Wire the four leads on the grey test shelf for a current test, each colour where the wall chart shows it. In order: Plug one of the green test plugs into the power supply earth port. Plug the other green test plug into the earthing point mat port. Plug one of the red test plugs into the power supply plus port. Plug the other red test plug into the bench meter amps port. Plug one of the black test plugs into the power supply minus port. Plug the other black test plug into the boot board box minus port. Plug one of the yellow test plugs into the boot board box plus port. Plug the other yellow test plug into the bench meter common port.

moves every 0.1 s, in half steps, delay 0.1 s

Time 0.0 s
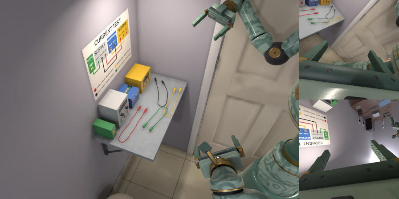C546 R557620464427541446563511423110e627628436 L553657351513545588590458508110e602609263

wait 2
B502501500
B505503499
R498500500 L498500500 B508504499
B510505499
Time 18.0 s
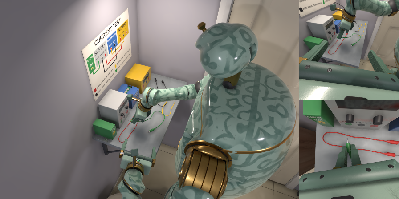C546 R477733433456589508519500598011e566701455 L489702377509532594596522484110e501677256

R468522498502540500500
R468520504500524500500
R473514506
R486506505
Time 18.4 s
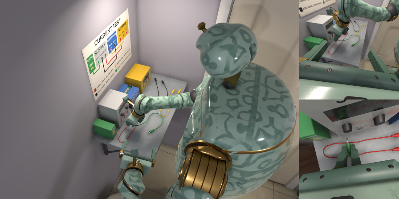C546 R470737433459590517538500592011e560703447 L489702377509532594596522484110e501677256

hold
hold
hold
hold
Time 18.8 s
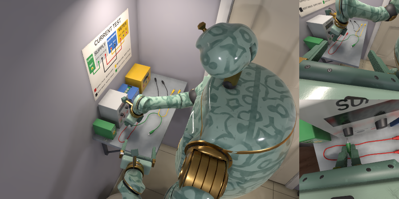C546 R469738433459589517538500593011e559703447 L489702377509532594596522484110e501677256

R498500504500500498500
R493500508
R489500507498500498500
R487500507
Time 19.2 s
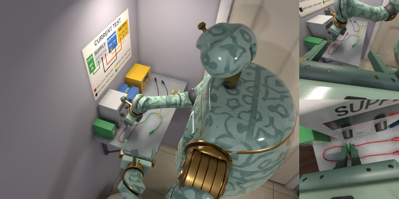C546 R468738434460590517538500593011e558703447 L489702377509532594596522484110e501677256

R483498507
R481498509
R475498512 L500500500
R473498512
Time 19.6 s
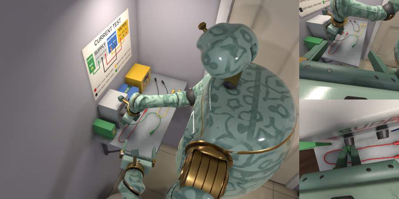C546 R465738435461591516538500593011e555702447 L490702377509532594596522484110e501677256

R477498512
R485498509
R494498506
R504498500
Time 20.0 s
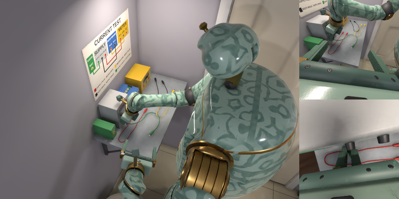C546 R464738436462591515538500593011e553701447 L490702377509532594596522484110e501677256

hold
R504498500
hold
hold
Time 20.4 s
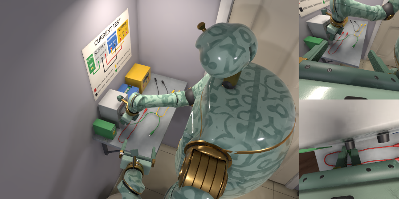C546 R464738436460590516538500593011e555701448 L489702377509532594596522484110e501677256

R504498500502500500512
hold
R504498500500500500500
hold
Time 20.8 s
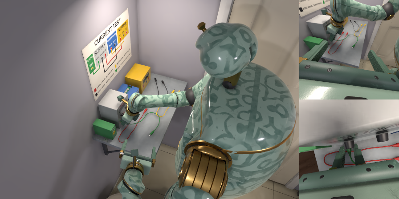C546 R465738436460590517538500593023e555701448 L489702377509532594596522484110e501677256

R502496498
R512482495500496500500
R523466490500490500500e513500513
R533466488500470500500
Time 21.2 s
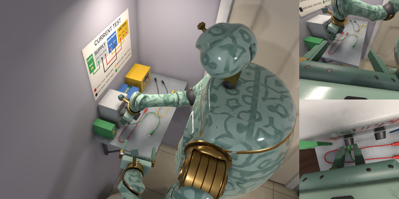C546 R467734435459590515534500594023e557702449 L489702377509532594596522484110e501677256

R539474487500452500500
R543482485500442500500
R545486485500440498500
R547490484498440498500
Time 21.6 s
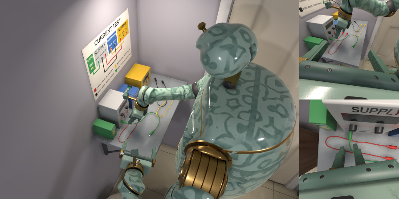C546 R475730432456590501501499600023e563700457 L489702377509532594596522484110e501677256

R551494484498440500500
R555498484498440500500
R560502482498440498500
R558508482498440498500
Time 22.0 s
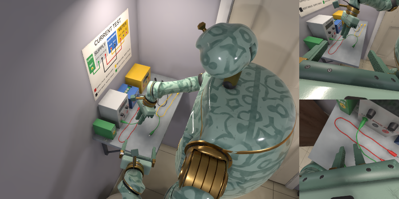C546 R488729428461590480453500588023e573693470 L489702377509532594596522484110e501677256

R556516482498442500500
R551526486498448500500
R545530487500458500500e523494508
R533528490500472498500e518502497
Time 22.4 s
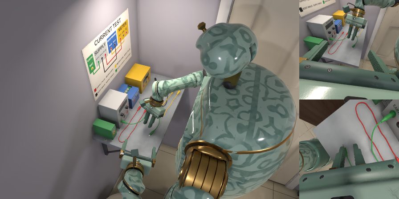C546 R499734425471590467423499564023e580689475 L489702378509532594596522484110e501677256

R523524494500486498500e514502495
R510514497
hold
hold
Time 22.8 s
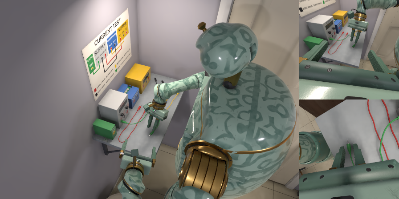C546 R502737424474590465419500559023e582690474 L489702377509532594596522484110e501677256

hold
R502512498500502500500
R504524496500504500500
R504532496
R504534498500504500500
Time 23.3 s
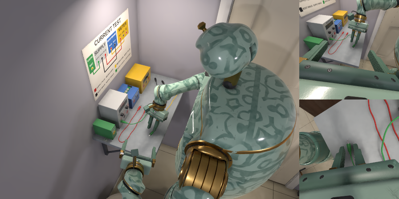C546 R502740424474590465420500560023e582691473 L489702377509532594596522484110e501677256

R502528498
R502522500
R502514500
R500508500500500502477
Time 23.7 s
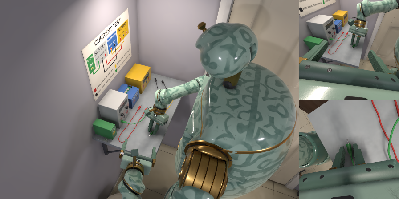C546 R503746423473590466421500562023e584692471 L489702377509532594596522484110e501677256

hold
hold
hold
R498500500
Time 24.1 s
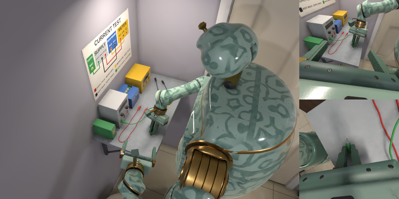C546 R503747423473590465421500562011e584692471 L489702377509532594596522484110e501677256

R494478500500502500500
R488452497500510500500
R476440494500530500500
R465442489500550500500
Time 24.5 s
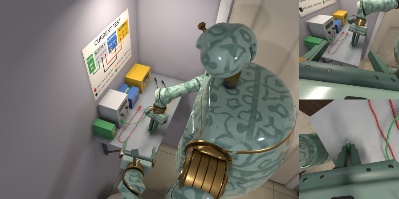C546 R502742423472590466423500564011e583692472 L489702377509532594596522484110e501677256

R455452487500560500500e471532460
R447464484500562502500e460540443
R439476481500562502500e449542430
R433486479502562502500
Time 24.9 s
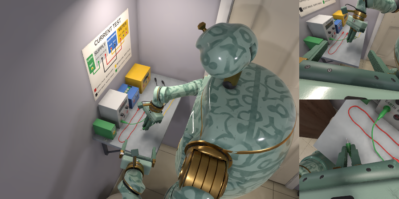C546 R492731421460590480456500590011e577697464 L489702377509532594596522484110e501677256

R431496479502562500500
R434504477502562500500
R439512479502562502500
R447518482502560502500
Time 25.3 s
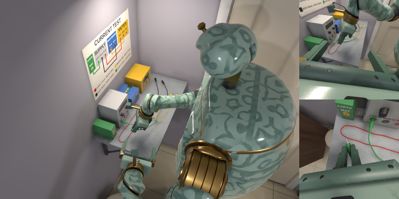C546 R478730416456590500501500600011e564705446 L489702377509532594596522484110e501677256

R451526488500548502500
R450530492500532502500
R458524501500516502500
R471514506
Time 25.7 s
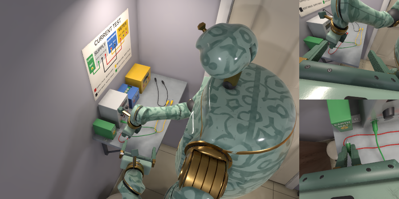C546 R466735414458589516536500593011e554705431 L489702377509532594596522484110e501677256

R486506505
hold
hold
hold
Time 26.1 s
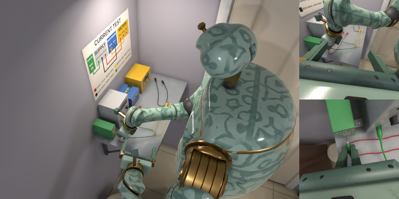C546 R462737414458589517538501593011e551704431 L489702377509532594596522484110e501677256

R498502504500500498500
R494502506
R487500507
R483500509
R481500509
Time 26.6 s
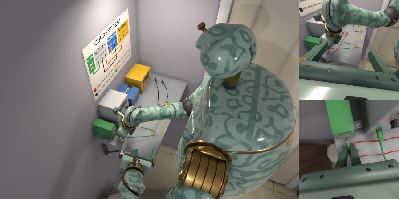C546 R460738416459590517538500592011e549703432 L489702377509532594596522484110e501677256

R479498508
R473498510
R471498512e477486512
hold
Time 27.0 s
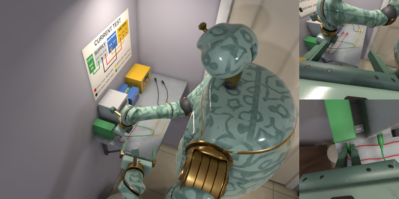C546 R457738417460590517538500593011e546702432 L490702377509532594596522484110e501677256

hold
R492498505
R500498500
R502498500
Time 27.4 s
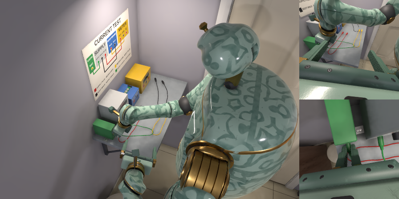C546 R457738417460590516538500593011e545701433 L489702377509532594596522484110e501677256

hold
hold
R500498500500500500512
hold
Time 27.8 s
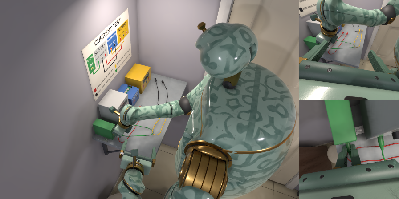C546 R457738417459590516538500593011e546702433 L489702377509532594596522484110e501677256

hold
hold
R508490501500502500500
R520470504500508500500
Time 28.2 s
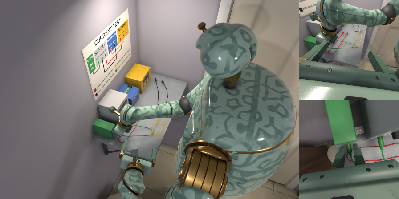C546 R457737417459590517538500593023e546702433 L489702377509532594596522484110e501677256

R531460516500524502500
R541466535498546504500
R546476556496560504500
R548484576498564504500e526512472
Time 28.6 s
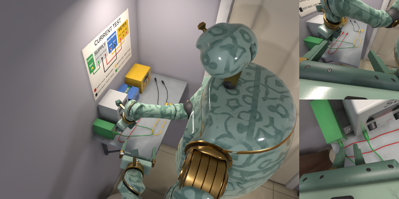C546 R464730423462589524559503581023e550704428 L489702377509532594596522484110e501677256

R549490592498562504500e523510486
R550496602500560504500e522508496
R550504602500556504500e522506504
R550512602500554504500e521504510
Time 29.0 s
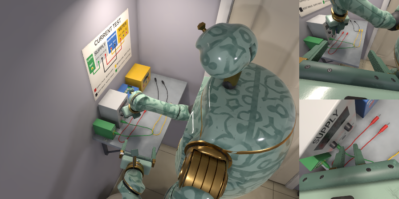C546 R475729445475589537590507543023e557706425 L489702377509532594596522484110e501677256

R545520596500548504500e517504515
R532526581502540504500e512502521
R521528562502528502500
R513524541502514502500
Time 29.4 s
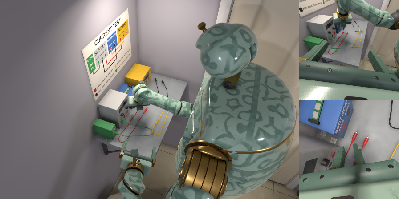C546 R482733461484589543598510516023e559707427 L489702377509532594596522484110e501677256

R508516521500506500500
R503506508500502500500
hold
hold
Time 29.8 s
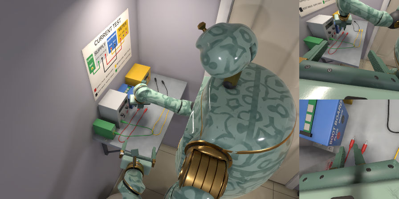C546 R483736466485589544599511512023e560707430 L489702377509532594596522484110e501677256

hold
R504510506508504501508
R505522512514506501500
R505530512514506501500
R505532510512506501500
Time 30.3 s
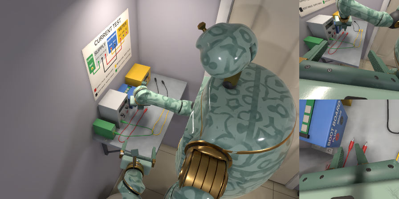C546 R484739467486586549599510510031e561707431 L489702377509532594596522484110e501677256

R504528506
R502522502
R500514500
R500508500
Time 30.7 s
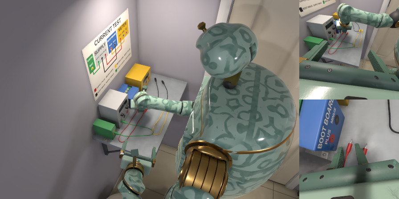C546 R484745468487583554599510508031e563707433 L489702377509532594596522484110e501677256

R500504500
hold
R500500500500500502469
hold
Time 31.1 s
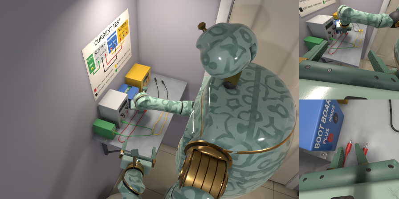C546 R484746468487583554599510508031e563707433 L489702377509532594596522484110e501677256

R500500500500500500500
hold
hold
hold
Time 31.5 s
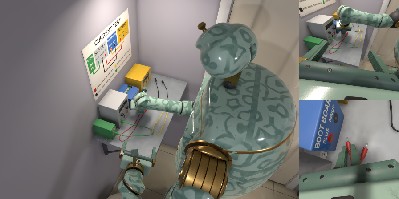C546 R484746468487583554599510508011e563707433 L489702377509532594596522484110e501677256

R510480495500498500500e510502499
R519458487500494500500e519504493
R515448481500474498500e528504504
R506448478500452494500e532502525
